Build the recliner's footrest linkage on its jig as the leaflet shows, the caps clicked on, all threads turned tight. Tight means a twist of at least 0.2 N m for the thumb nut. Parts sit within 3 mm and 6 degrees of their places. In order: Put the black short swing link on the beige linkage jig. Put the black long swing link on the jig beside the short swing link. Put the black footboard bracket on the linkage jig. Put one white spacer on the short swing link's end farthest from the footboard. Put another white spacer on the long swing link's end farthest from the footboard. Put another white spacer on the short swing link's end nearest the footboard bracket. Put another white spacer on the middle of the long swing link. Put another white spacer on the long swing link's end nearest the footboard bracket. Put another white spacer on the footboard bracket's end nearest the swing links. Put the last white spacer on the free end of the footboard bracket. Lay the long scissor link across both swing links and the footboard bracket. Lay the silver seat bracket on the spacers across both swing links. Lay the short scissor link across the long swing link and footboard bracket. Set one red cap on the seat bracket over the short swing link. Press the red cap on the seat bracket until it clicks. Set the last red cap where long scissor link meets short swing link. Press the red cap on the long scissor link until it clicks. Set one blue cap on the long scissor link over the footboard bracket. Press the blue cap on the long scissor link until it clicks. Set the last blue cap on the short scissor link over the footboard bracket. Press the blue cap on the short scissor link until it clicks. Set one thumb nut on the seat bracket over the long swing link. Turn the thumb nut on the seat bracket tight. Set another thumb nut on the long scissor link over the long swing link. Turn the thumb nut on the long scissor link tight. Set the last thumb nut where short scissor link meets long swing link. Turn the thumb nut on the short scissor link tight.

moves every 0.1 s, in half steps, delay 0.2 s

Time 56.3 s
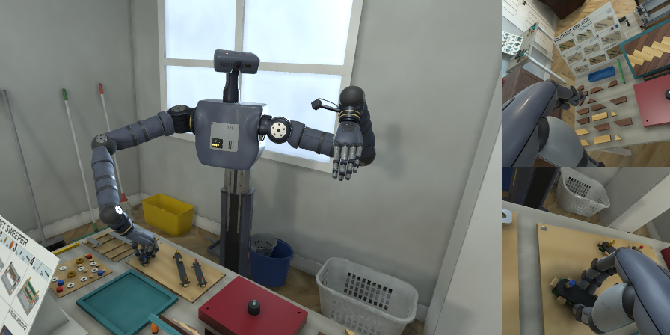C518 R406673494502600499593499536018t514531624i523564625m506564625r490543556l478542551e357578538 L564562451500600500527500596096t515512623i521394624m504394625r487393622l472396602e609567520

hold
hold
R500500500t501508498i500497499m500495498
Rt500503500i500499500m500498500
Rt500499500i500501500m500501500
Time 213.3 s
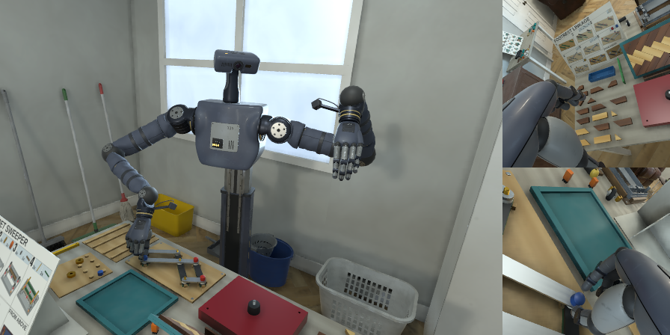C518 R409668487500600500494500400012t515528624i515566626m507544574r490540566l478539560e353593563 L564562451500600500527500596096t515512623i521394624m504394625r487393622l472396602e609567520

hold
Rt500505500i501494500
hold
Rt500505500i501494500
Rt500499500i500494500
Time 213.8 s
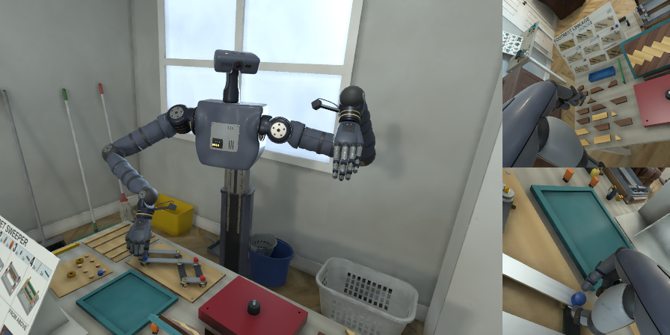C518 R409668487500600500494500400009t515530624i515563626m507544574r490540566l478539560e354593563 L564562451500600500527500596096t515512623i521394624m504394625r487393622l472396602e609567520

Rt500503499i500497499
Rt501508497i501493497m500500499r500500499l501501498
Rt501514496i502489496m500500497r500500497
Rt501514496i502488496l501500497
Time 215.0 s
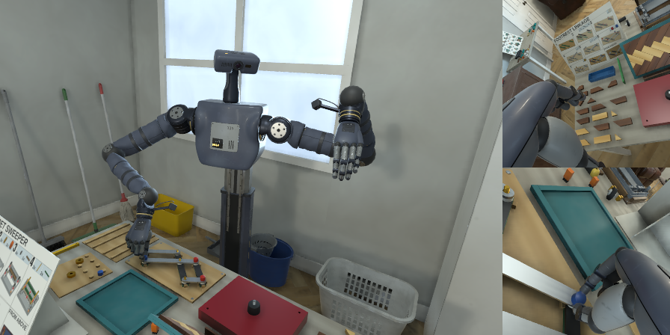C518 R408668487500600500494500400005t515532624i516559625m507544567r490540559l479540554e354593563 L564562451500600500527500596096t515512623i521394624m504394625r487393622l472396602e609567520

R500496500
hold
Rt502513496m500501499r500501499l500501499
hold
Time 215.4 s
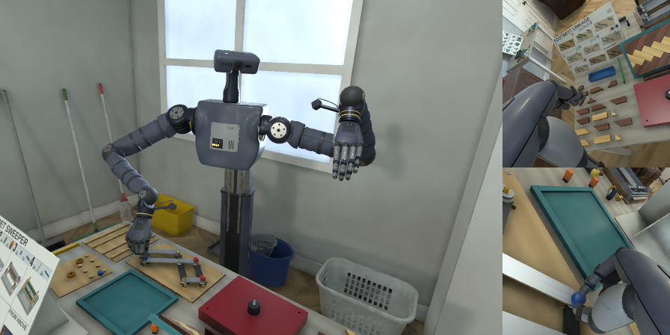C518 R409668487500600500494500400005t515532624i516559625m507544564r490541557l478541552e353593564 L564562451500600500527500596096t515512623i521394624m504394625r487393622l472396602e609567520

hold
hold
R500498500r499501500
R500496500
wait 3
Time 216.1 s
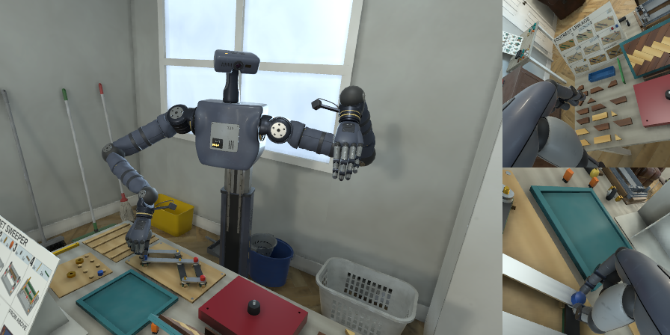C518 R408667487500600500494500400005t515532624i516559625m507545563r490543556l478542551e353593564 L564562451500600500527500596096t515512623i521394624m504394625r487393622l472396602e609567520

hold
R500502500t503521493i504480492l500500501
R500504500m500499501
Rt501507498i500493498m500500501l501500500
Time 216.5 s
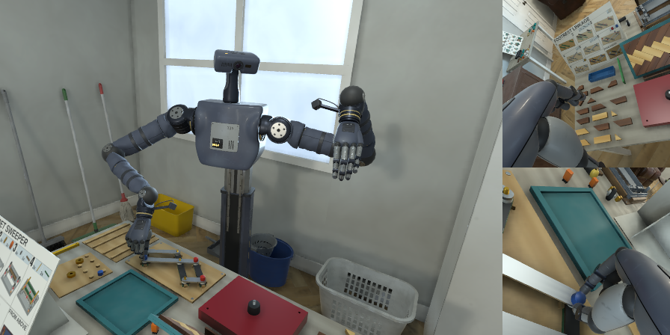C518 R408667487500600500494500400005t515532624i517559625m507545563r490543556l478542551e353593564 L564562451500600500527500596096t515512623i521394624m504394625r487393622l472396602e609567520

R502500500500500500500t499499500i497501500m500501500l500500499
Rt499497500i497502500m500501499
Rt500496500i499503500
Ri499503500
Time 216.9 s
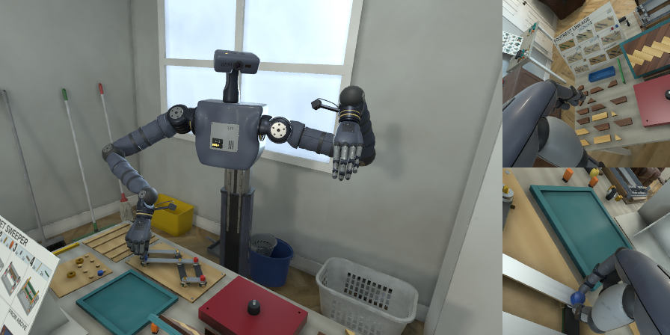C518 R408668486500600500494500400007t515531624i516560626m507546564r490543556l478542551e354593563 L564562451500600500527500596096t515512623i521394624m504394625r487393622l472396602e609567520

hold
Rt500501500i499503500m500500503r500498503l500500503
Rt500501500m499499505r501497504l501498505
Rm499498508r500498506l502497505
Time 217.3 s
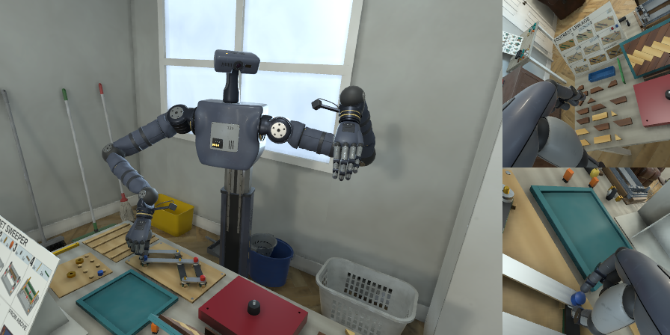C518 R408668486500600500494500400012t515528624i515564626m507546563r490543556l477542551e354593563 L564562451500600500527500596096t515512623i521394624m504394625r487393622l472396602e609567520

R500498500m500499504l501498504
R496486500500498500500m500500502r500500503l500500503
R488476496500496500500m500500502r500500502l500500503
R472476488500484500500r500500502e482462500
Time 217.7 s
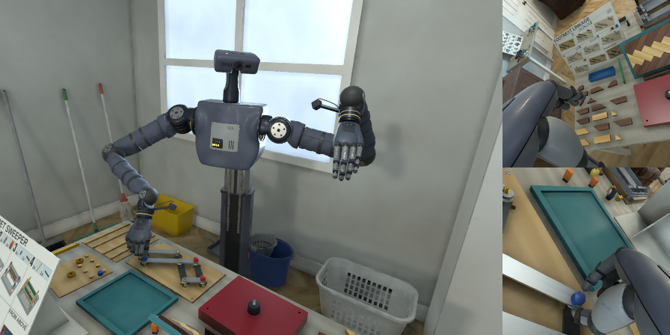C518 R408667486500600500494500400011t515528624i515566626m507544570r490540563l478539557e353593564 L564562451500600500527500596096t515512623i521394624m504394625r487393622l472396602e609567520

R458482480500472500500m500500502r500500502
R452488478500466500500m500500502r500500502
R452494480500464500500m500500502
R452498480500464500500
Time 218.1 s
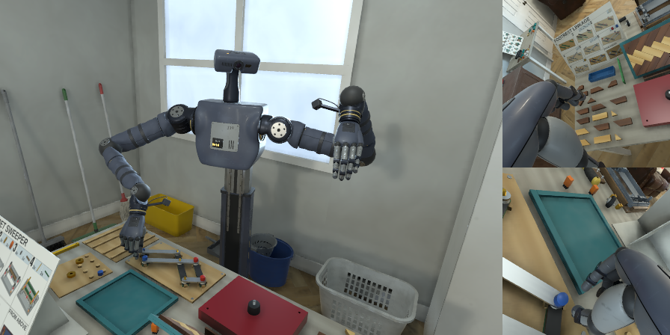C518 R402663483500600500509500400011t515528624i515566626m507544572r490540565l478539559e349584564 L564562451500600500527500596096t515512623i521394624m504394625r487393622l472396602e609567520

R452500480500464498500m500500501
R454498478500466498500
R456498480500466500500
R458500482500468500500
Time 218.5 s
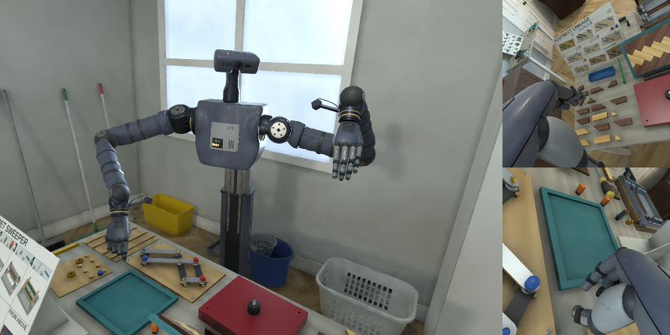C518 R390662478500600500538500408011t515528624i515566626m507543574r490540566l478539559e347575561 L564562451500600500527500596096t515512623i521394624m504394625r487393622l472396602e609567520

R458502482500470500500
R460506482500470500500
R460512480500468500500
R464518482500468500500
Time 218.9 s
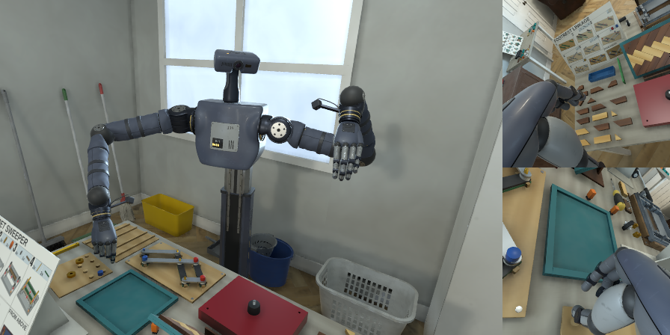C518 R382663474500600500556501417011t515528624i515566626m507543574r490540566l478539559e347573557 L564562451500600500527500596096t515512623i521394624m504394625r487393622l472396602e609567520

R474524488500476500500
R486524494500486500500
hold
R498502502498498500500
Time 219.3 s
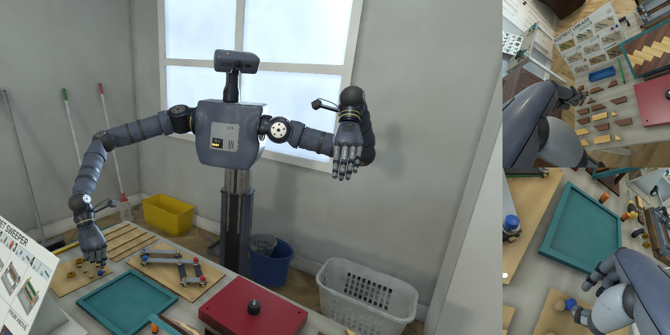C518 R375667471500600501571500430011t515528624i515566626m507543574r490540566l478539559e350580553 L564562451500600500527500596096t515512623i521394624m504394625r487393622l472396602e609567520

hold
R500500500500500500500
R500506498
R502518498
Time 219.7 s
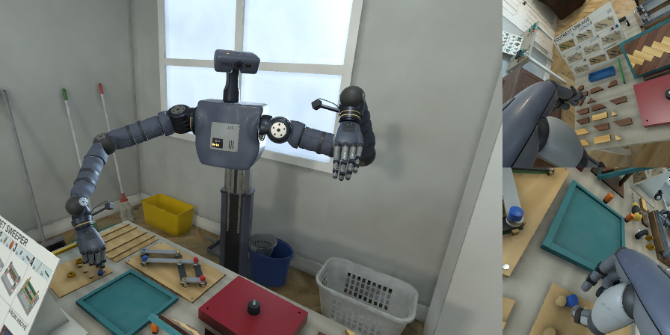C518 R375668471500600500572500431011t515528624i515566626m507543574r490540566l478539559e350580553 L564562451500600500527500596096t515512623i521394624m504394625r487393622l472396602e609567520

R502528500
R500528500
R500522502
R500510500
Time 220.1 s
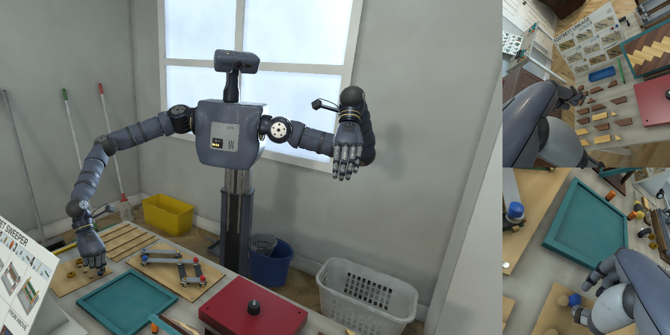C518 R375673471500600500572500431011t515528624i515566626m507543574r490540566l478539559e352583552 L564562451500600500527500596096t515512623i521394624m504394625r487393622l472396602e609567520

hold
hold
Rt500504500i501493500
hold
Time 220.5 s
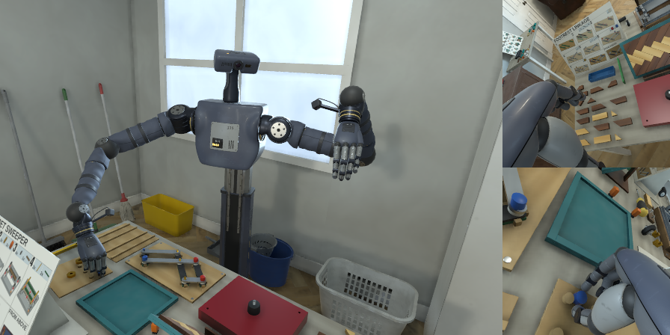C518 R375674471500600500572500431011t515528624i515566626m507543574r490540566l478539559e353584552 L564562451500600500527500596096t515512623i521394624m504394625r487393622l472396602e609567520

Rt500504500i501493499
Rt500501500
Rt501506498i501492497m500500499r500500499l501500499
Rt501511496i502489496m500500497r500500497l501500497
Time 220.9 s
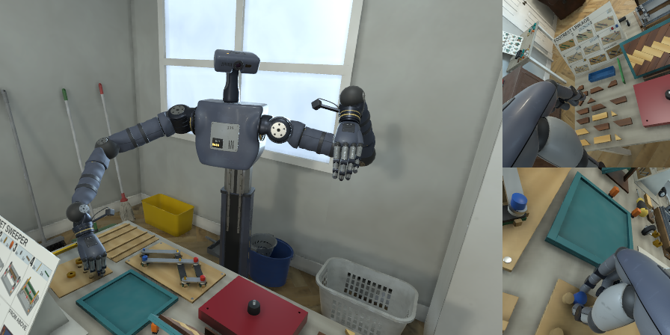C518 R375674471500600500572500431006t515530625i516560626m507544574r490540566l478539559e353584552 L564562451500600500527500596096t515512623i521394624m504394625r487393622l472396602e609567520

Rt501514496i502487496
Ri502488496m500500497r500500497l501500497
Rm500500497r500500497l501500497
Rm500500497
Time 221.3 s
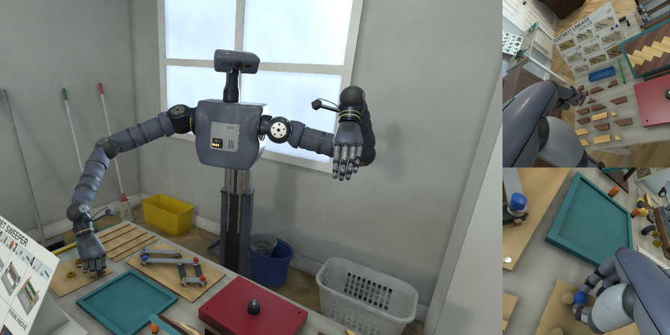C518 R375674471500600500572500431005t515532624i516559625m507544571r490540563l479539556e353584552 L564562451500600500527500596096t515512623i521394624m504394625r487393622l472396602e609567520

Rm500500497r500500497l500500498
R500496502
R500484500t502512496m500500497r500501497l500501498
R504468502500502500500
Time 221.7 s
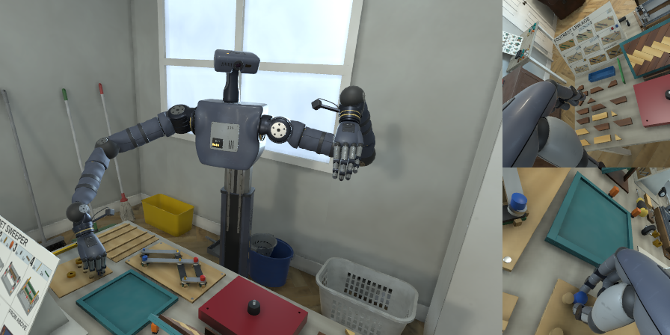C518 R375674471500600500572500431005t515532624i516559625m507544567r490540559l479539553e352584552 L564562451500600500527500596096t515512623i521394624m504394625r487393622l472396602e609567520

R512456510500508500500m500500497
R518456520500516500500r500501499l500501499
R526468530502526502500
R532480534502532500500m500501499r500501499e480452524
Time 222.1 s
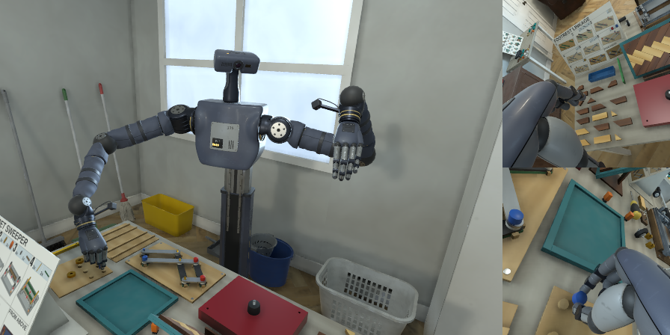C518 R377665474499600500566501425005t515532624i516559625m507544564r490541557l479541552e349578556 L564562451500600500527500596096t515512623i521394624m504394625r487393622l472396602e609567520

R534488534500530498500e486462516
R534494534500528498500e490480522
R534496534500528500500r499501499l500501499e494502532
R534500534500530500500
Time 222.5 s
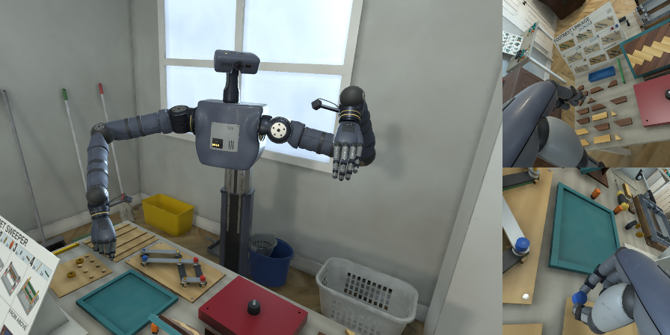C518 R385663481500600500548501412005t516532624i516559625m507545563r490541557l479541551e345570561 L564562451500600500527500596096t515512623i521394624m504394625r487393622l472396602e609567520

R534500534500532500500
R536500536500534500500
R536500538500534500500
R536500538500534500500
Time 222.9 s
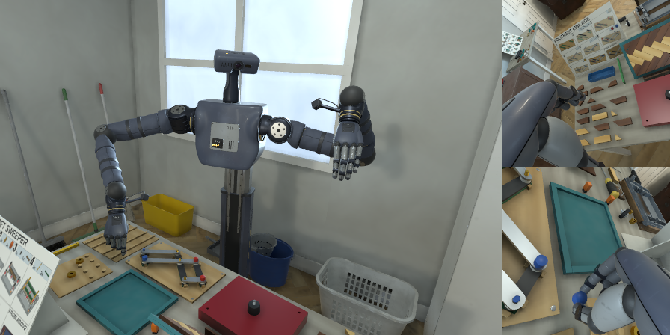C518 R392663488500600501528501404005t516532624i516559625m507545563r490542556l478542551e345575569 L564562451500600500527500596096t515512623i521394624m504394625r487393622l472396602e609567520

R538500538500534500500
R538502538500534500500
R532506532498528500500
R524510522498518500500
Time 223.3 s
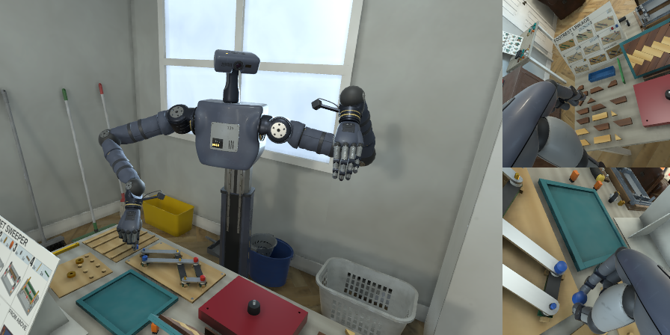C518 R400663497500600501503501400005t516532624i516559625m507545563r490542556l478542551e347582574 L564562451500600500527500596096t515512623i521394624m504394625r487393622l472396602e609567520

R514510514500508500500
R506506506
hold
hold
